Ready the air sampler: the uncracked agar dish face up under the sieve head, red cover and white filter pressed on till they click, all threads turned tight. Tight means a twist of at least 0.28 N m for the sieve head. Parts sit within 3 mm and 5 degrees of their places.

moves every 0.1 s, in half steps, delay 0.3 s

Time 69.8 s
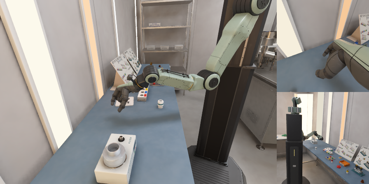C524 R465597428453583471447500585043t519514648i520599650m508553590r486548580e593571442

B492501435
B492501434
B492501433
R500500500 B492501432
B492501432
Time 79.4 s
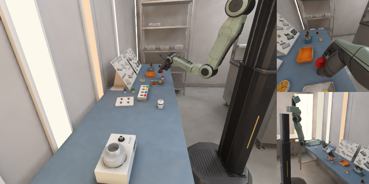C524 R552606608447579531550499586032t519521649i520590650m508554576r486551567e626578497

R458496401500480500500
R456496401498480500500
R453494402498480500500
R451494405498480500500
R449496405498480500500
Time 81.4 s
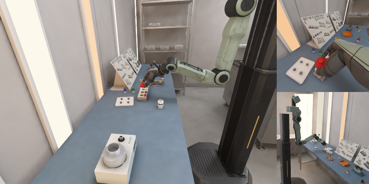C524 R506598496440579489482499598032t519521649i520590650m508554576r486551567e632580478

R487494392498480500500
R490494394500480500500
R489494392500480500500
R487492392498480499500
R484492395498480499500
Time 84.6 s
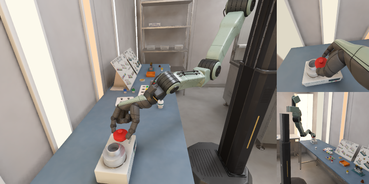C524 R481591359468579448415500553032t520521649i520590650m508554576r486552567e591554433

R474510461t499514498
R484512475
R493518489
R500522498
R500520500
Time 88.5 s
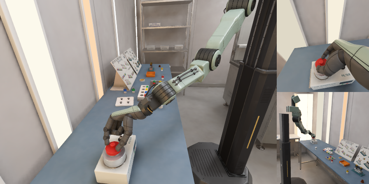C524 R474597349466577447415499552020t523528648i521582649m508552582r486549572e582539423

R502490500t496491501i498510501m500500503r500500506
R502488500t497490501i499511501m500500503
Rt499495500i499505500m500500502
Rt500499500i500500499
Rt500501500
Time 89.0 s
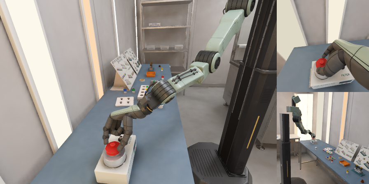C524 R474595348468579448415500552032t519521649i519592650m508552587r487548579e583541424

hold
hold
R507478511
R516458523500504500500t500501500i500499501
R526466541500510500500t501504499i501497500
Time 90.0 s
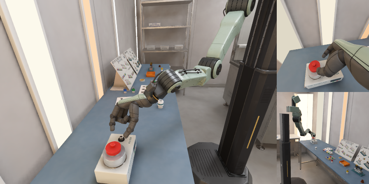C524 R482588361463579451421500561031t519522649i520592650m508552589r487548580e592554432

R558516589500524500500
R557516587500524500500
R557516587502526500500
R559516587502526500500
R559516587501526498500
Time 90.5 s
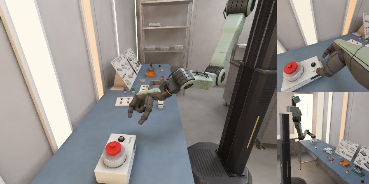C524 R497592386453578460436501577031t519521649i520591650m508552589r487548580e607569446

R557516587501526498500
R557516587500524500500
R557516587500524500500
R557516587502526500500
R555516588502526500500
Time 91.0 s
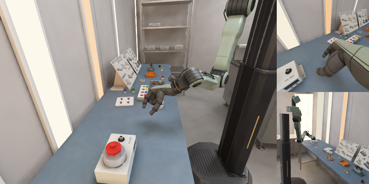C524 R513596411445579472456501590031t519521649i520591650m508552589r487548580e620576459

R555514588502526500500
R557514587502526500500
R557516587502526500500
R557516587500526500500
R555514588500526500500
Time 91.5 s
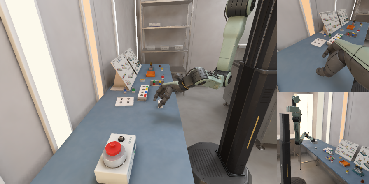C524 R528599436440579486478500598031t519521649i520591650m508552589r487548580e633580471

R556514590502526500500
R550518583502524500500
R540524573502520500500
R518528551502514500500
R496528526500508500500
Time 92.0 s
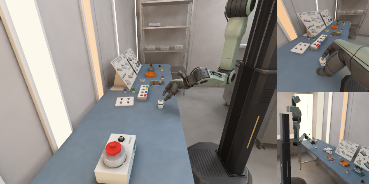C524 R543604461439579500501501600031t519521649i520591650m508552589r487548580e646580483

R488524509
hold
hold
hold
hold
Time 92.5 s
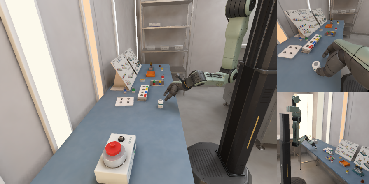C524 R543610469439579504508501600031t519521649i520591650m508552589r487548580e649580484

hold
hold
hold
hold
R488514503
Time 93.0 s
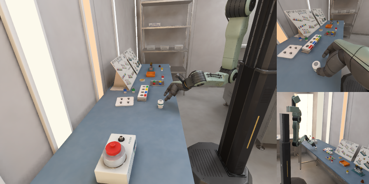C524 R543610469439579505508501600031t519521649i520591650m508552589r487548580e649580484

R476528503501502498500
R472532502
R474532502t500502500i499499500
R480528503t500506500i499495500
R486520503t500509500i500492500
R492510502t500505500i501490500
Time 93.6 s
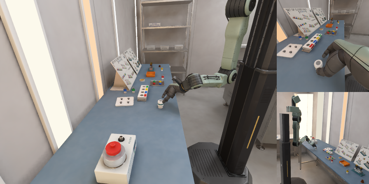C524 R539616469440580506509500600031t519521649i520591650m508552589r487548580e645580481

Rt500505500i501495500
Rt500500499i500499500
Rt500506499i500496499m500500499r500500499
Rt501510498i501491498m500500496r500500496
Rt501513497i501488497
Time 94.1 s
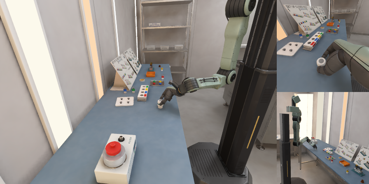C524 R536619470440580506509500600021t519528649i520584650m508552589r487548580e644581481

Ri502488497m500500496r500500496
Rt501513497i502487497m500500496r500500497
R500496498m500500496r500500497
R497478495500498500500m500500496r500500497
R491458488500496500500m500500496r500501497
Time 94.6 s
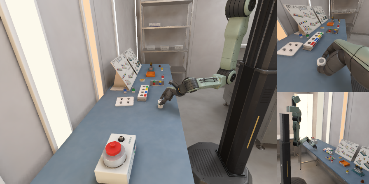C524 R536619470440580506509500600019t519530648i520583650m508552585r487549575e644581481

R477456462500488500500
R459464438500480502500m500500497r500501497
R450474425500476502500
R446480418500474500500m500501498r500501498
R448482418500474500500
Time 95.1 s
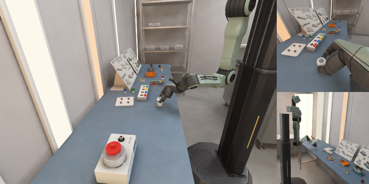C524 R532611463439579501502500600019t519530648i520583650m508552579r487549571e640581478

R448482418498474500500m500501499r499502499
R446482418498472500500
R446482418498472500500
R448484418498472500500
R446482418500472500500
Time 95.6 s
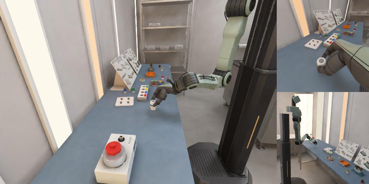C524 R518606440441579487478500598019t519530648i520583650m508554576r486551568e628579468

R446482418500474500500
R446482416498474500500
R446482416498472500500
R446482418498472500500
R446482418498472500500
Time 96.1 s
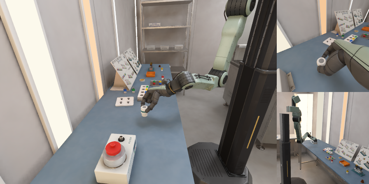C524 R503601415446580473454500589019t519530648i520583650m508554576r486552568e615575458

R446480418499474502500
R444480419499474502500
R446482420500474500500
R450484427500476500500
R459488438498478500500
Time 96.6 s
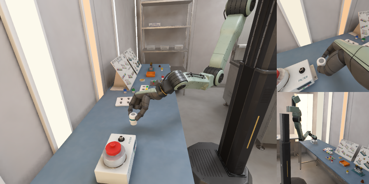C524 R489596391454579459433500574019t519530648i520583650m508554576r486552568e602567447

R472502459498486500500
R485516481498494500500
hold
R500504500
hold
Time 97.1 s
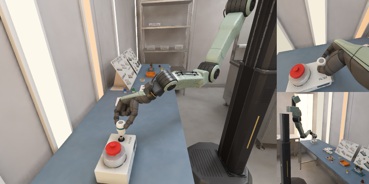C524 R478594374463579452421500561019t520530648i520583650m508554576r486552568e593559440

hold
R501510504
R501518504
R501520504
R500518502
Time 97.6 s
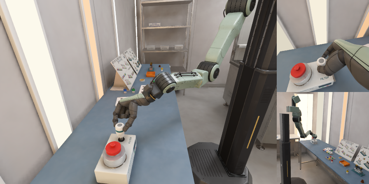C524 R478596374463579451420500560019t520530648i520583650m508554576r486552568e593559440

R500518500
R500516500
R500508500
hold
hold
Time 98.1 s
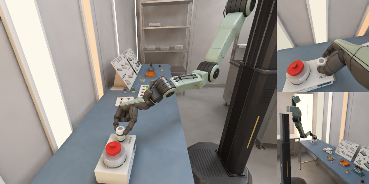C524 R478601374463579451420500560019t520530648i520583650m508554576r486552568e593560440

Rt501506499i501494499
R500500500t499500500i500499500
Rt500499500i500501500
hold
Rt500499500i500501500
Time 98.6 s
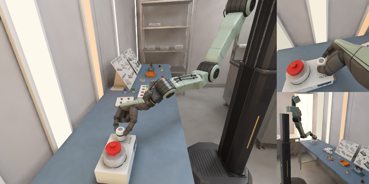C524 R478601374463579451420500560021t520528649i520584650m508554576r486552568e593560440

R500498500i500501500
R500490500t500497500i500502500
R500484500t500498500i500502500
R498480500m500500501r500499501
R498480500t500502500i500499500m499499513r501496512
R500484498t500505500i500495500r501497512
R500490498i500492500
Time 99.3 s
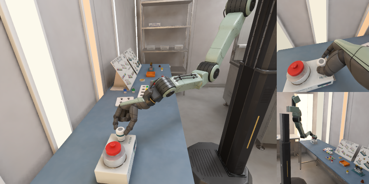C524 R478599374463579451420500560025t520526649i520586650m508554576r486552568e593559440

R500494500t500504500i500496500
Rt499504500i500495500
Ri500496500
Rt499504500
R500504500t500503499i500497499
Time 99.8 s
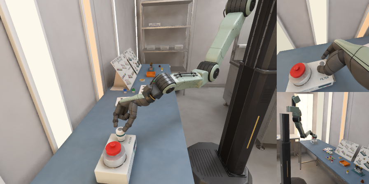C524 R478596374463579451420500560016t520531649i520581650m508552589r487549580e593559440

R500508500t501511497i502489497m500500498r500500497
R500512500t500501500i500499500m500500501r500499500
R500518500t501505499i501494499m500500499r500500499
R500528500t501514496i502485495m500500497r500500497
R500538500t501521493i503478492
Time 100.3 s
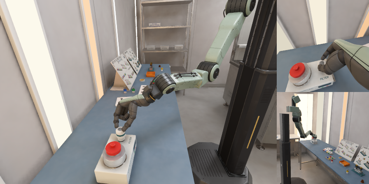C524 R478596374463579451420500560007t520537647i521575649m508553588r487549578e593559440

R502544500t500518495i502482494m500500496r500500496
R500550498t500515496i502484495m500500496r500500497
R500552498t500513496i502487496r500500497
R500550498t499512497i501488497m500500497r500500497
R499534496t498508498i500492498m500500501r499500500
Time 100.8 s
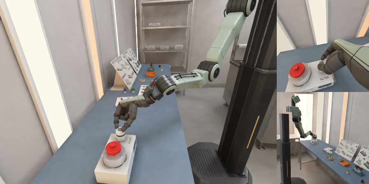C524 R478597374461577450420499560007t522538648i521574649m508553584r487549575e593559440

R499518496t497501500i499499500m500500503r500500505
R499504496t497493501i498507501m500500503r500499507
R499492496t497492501i498509501m500500503r500500506
R501490498t497491501i498510501m500500503
Ri499505500
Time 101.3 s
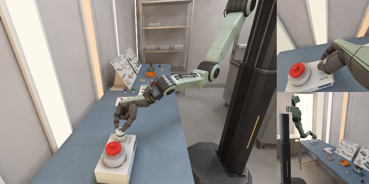C524 R478597374462578451420499560007t522537648i522574650m508553584r487548575e593560440

Rt500499500i500501500m500500503
Ri500499500
R498498500m500500502
R501480504t500496500i499503500
R506458507t500493500i499507500m500500501
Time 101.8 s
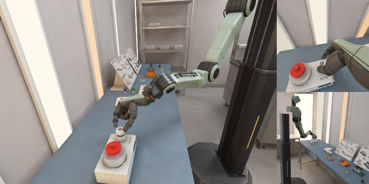C524 R478595374463579451420500560020t519529649i520584650m508553588r486548579e593559440

R511438512t500490500i499510500
R515426519t500489500i500511500
R518420527t500491500i500509499
R524418531
R524424531
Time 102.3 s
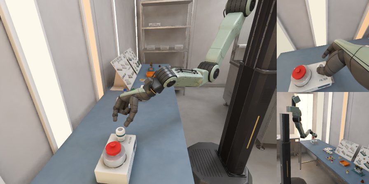C524 R480585376463579451420500560031t519522649i519591651m508552589r486548579e594560441

R524434531
R518448527
R512462518
R506480509
hold
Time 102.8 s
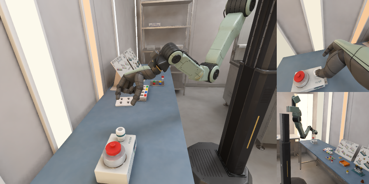C524 R486564384463579451420500561042t519515649i519599650m508552589r486548579e594562443

hold
hold
hold
hold
hold
